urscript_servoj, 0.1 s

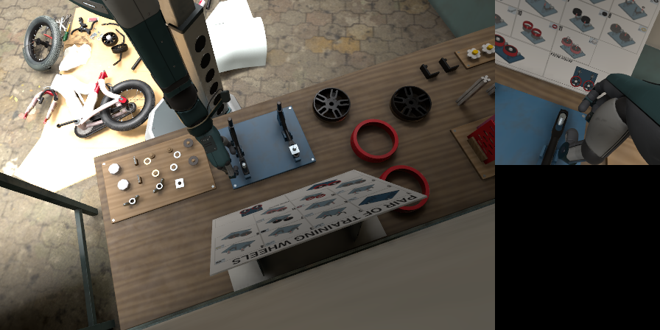R joints -69 65 109 -37 34, 223 518 57, -25 28 -92, 74 68 1, 19, tips 17 23 106, 17 71 107, 6 43 74. Torso joints 820. Base. Camera 417 752 825, -25 -25 -94, -55 83 -7
servoj([-1.2076, 1.1381, 1.9001, -0.6428, 0.5945])
rq_move(204)
set_thumb([0.017, 0.023, 0.106])
set_index([0.017, 0.071, 0.107])
set_middle([0.006, 0.043, 0.074])
set_torso([0.820])
set_base([0.000, 0.000, 0.0000])

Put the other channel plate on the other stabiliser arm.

servoj([-1.1122, 1.1141, 1.9635, -0.6630, 0.5587])
rq_move(205)
set_middle([0.006, 0.044, 0.073])
set_base([0.000, 0.000, -0.0002])
